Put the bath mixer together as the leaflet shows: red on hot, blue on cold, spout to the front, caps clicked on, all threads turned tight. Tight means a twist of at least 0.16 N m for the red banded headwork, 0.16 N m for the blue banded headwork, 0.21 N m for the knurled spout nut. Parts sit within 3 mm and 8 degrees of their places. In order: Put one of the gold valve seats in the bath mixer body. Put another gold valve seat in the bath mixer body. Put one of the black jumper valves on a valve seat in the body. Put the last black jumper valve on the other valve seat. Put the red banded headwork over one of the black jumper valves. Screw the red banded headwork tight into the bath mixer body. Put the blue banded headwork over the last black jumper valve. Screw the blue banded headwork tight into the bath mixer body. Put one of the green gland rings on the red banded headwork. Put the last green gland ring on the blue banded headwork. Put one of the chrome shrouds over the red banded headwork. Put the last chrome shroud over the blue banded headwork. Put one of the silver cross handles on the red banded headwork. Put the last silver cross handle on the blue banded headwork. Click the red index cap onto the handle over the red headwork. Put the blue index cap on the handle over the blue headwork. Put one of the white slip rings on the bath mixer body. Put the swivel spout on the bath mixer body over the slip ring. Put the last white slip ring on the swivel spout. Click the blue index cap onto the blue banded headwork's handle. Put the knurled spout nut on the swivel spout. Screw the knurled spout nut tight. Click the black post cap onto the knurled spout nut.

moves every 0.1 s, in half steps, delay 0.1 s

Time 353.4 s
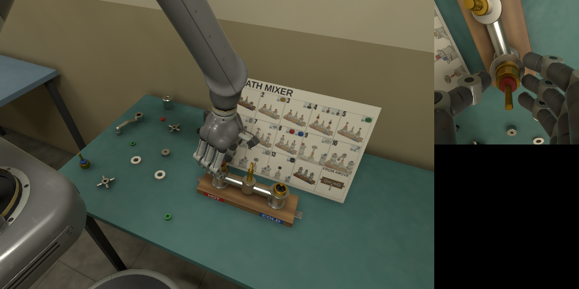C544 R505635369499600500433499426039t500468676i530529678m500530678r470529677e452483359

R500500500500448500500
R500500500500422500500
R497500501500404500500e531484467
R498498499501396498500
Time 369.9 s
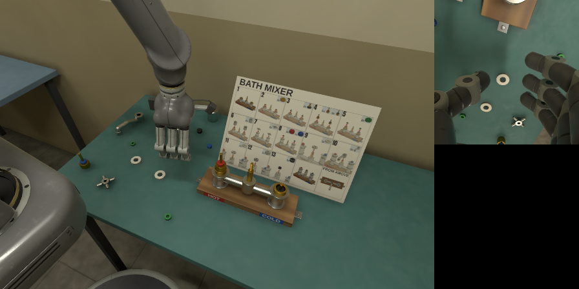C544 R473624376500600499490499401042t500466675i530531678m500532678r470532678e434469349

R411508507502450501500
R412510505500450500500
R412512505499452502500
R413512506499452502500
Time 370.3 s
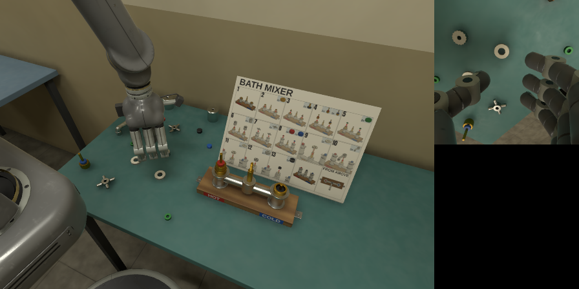C544 R450627377500600499533499406042t500466675i530531678m500532678r470532678e426467348

R413512506500450500500
R413512506500450500500
R412512505499450502500
R413512508501450503500
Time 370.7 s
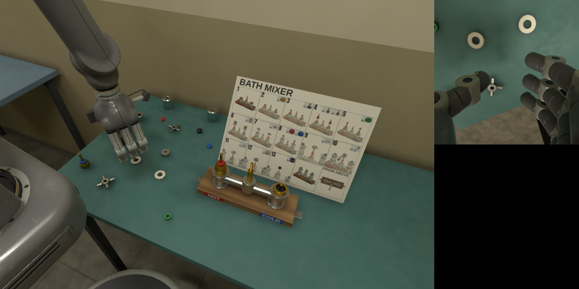C544 R433629379501600499563499422042t500466675i530531678m500532678r470532678e419467348

R415514509502450501500
R414514510500450500500
R414514515499450502500
R416514516499450502500e469514513
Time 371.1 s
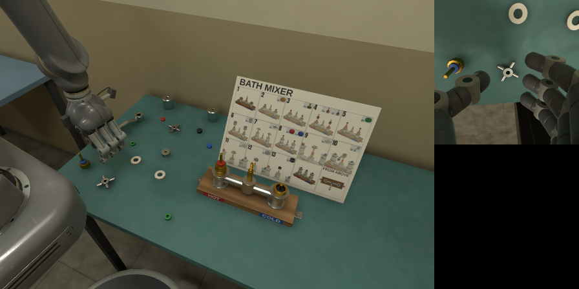C544 R411633382501600499591499458042t500466675i530531678m500532678r470532678e408470351

R417514518501450503500
R420514522501452503500
R433516522500458500500
R446516521500466500500
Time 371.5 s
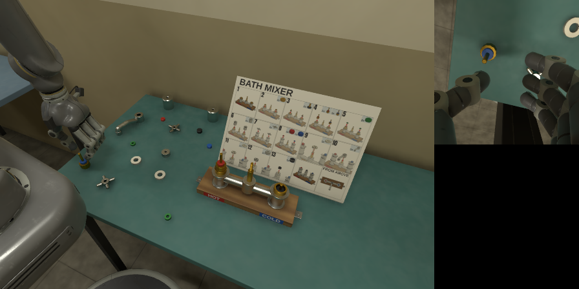C544 R394636386501600500600499493042t500466675i530531678m500532678r470532678e399474354

R465514516501478503500
R483512510501488503500
R493508506
R497502501500498500500
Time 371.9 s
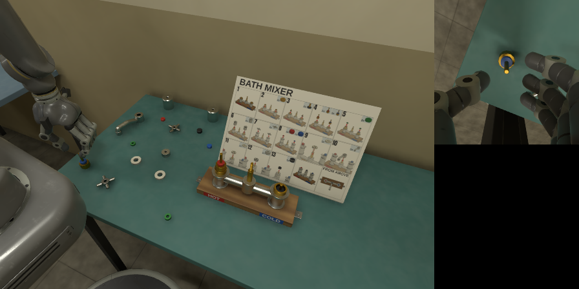C544 R389639389500600500600500505042t500466675i530531678m500532678r470532678e397477356

hold
hold
hold
hold
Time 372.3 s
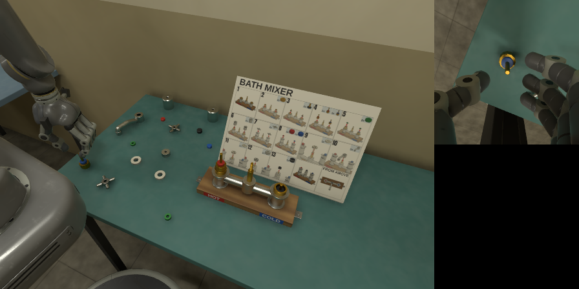C544 R389639389500600500600500505042t500466675i530531678m500532678r470532678e397477356

R500508500
R501516498
R501528498
R500538500
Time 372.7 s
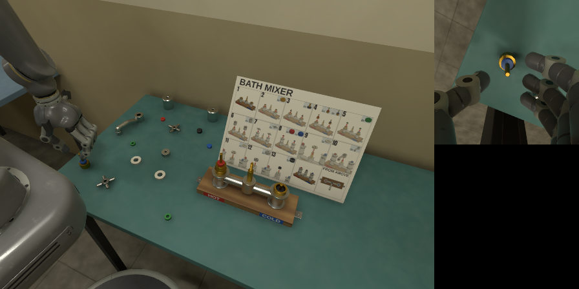C544 R389642389500600500600500505042t500466675i530531678m500532678r470532678e396478358

R500548500
R500554500
R501550498
R500540500502500501500
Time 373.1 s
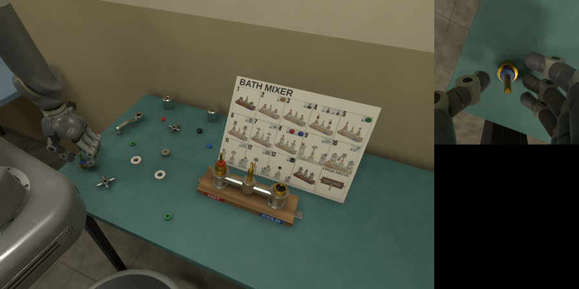C544 R389654389500600499600500505042t500466675i530531678m500532678r470532678e394489366

R500526500
R501516498
R500508500
R500502500
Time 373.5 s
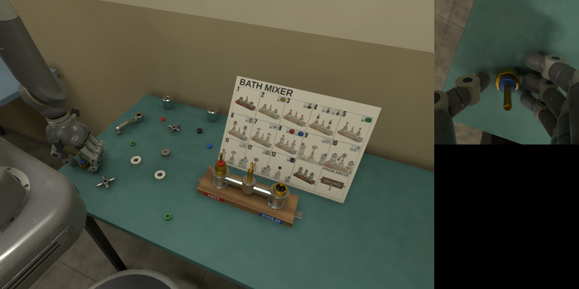C544 R389658389500600500600500505042t500466675i530531678m500532678r470532678e394493369

hold
Rt500503500i500496500m500496500r500496500
Rt500511500i500490500m500489500r500489500
Rt500504500i500498500m500498500r500498500
Ri500498500m500498500r500498500
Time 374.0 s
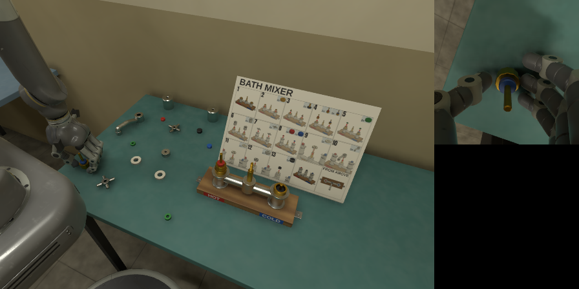C544 R389658389500600500600500505030t500472675i530525678m500525678r470525678e394492369

Rt500504501i500496500r500496500
Rt500504500i500495500r500495500
Ri500495500r500495500
Rt500503498i500499499m500497499r500499499
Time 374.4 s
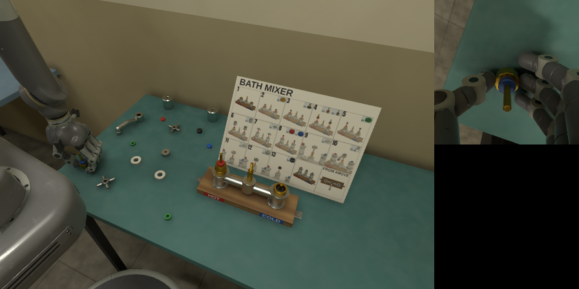C544 R389658389500600500600500505029t500474676i530522678m500526678r470522678e394492369

Rt500510496i500497498m500493498r500496498
Rt500516494i500494497m500490497r500493497
Ri500493498m500489497
Rt500514495m500487496r500494498
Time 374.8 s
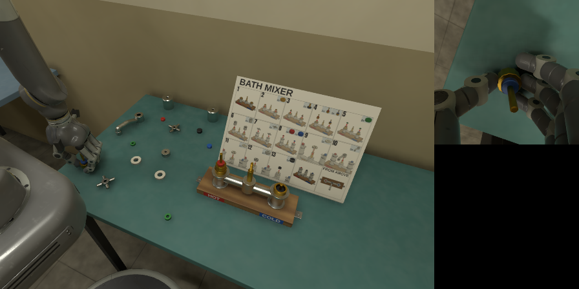C544 R389658389500600500600500505025t500479674i530518676m500527678r470517676e394492369

Rt500512496i500496500m500484496
Rt500510497r500498500
Rt500508498m500484496r500500501
Rt500506499i500501501m500487497r500501502
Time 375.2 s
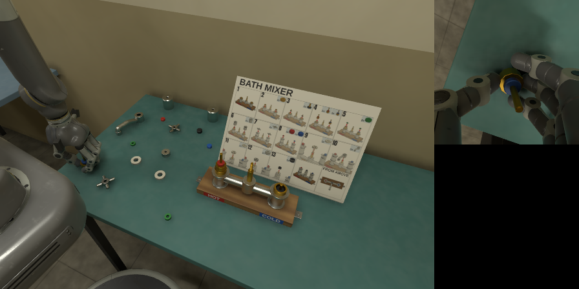C544 R389658389500600500600500505025t500480674i530513675m500528679r470513675e394492369

R500494500t500504499i500503501m500488497r500502501
R500488500t500503499m500489497r500503501
R503482499t500501500i500504501m500491498r500503501
R505480498500498500500t500501500i500504501m500492498r500504501
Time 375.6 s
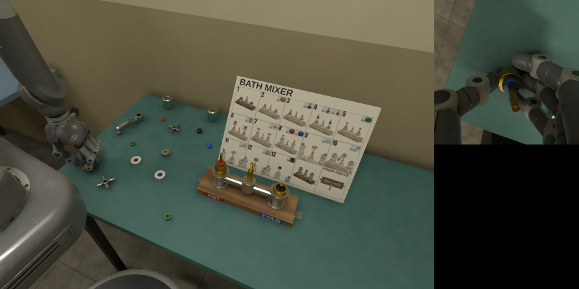C544 R389657389500600500600500505026t500479675i530516676m500528679r470516676e394491368

R518476492500490500500t500501500
R535474484500482500500
R555472475500474500500t500502499m500492498
R571472468500466500500t500503499
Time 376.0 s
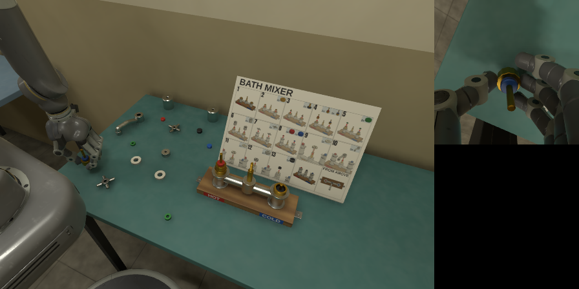C544 R394651386500600500599500515026t500476676i530519677m500526679r470519677e398486366

R581472466500462500500t500504499i500499500m500492498r500499500
R583472465498462499500t500505499
R584470463498462499500
R583470465500460500500
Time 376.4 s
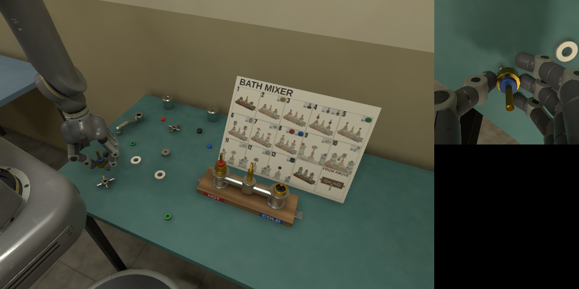C544 R415644377500600500588500547026t500476676i530518677m500526679r470518677e417477361

R585470465500460500500m500493498
R587470466498462499500t500504499i500501500
R587470466498462499500t500503499m500494498r500501500
R586470468498462499500t500502499
